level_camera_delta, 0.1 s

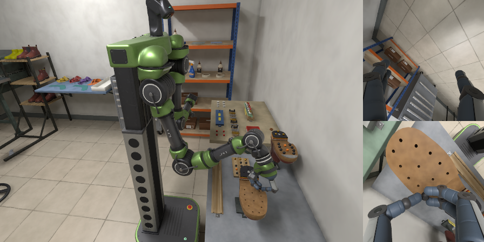R 315 664 586, 0 100 1, -63 -1 78, 4, tips 0 -11 129, 12 9 130, -12 11 131. L 21 818 1534, 6 88 48, -79 33 -51, 126, tips 0 75 145, 12 -74 147, -12 -74 147. Base. Camera 1703, -2 48 88, 100 3 0

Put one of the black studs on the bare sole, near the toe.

R486504452499501500496t500502499i500498499m500498499 L500500500500500500500 B500500500
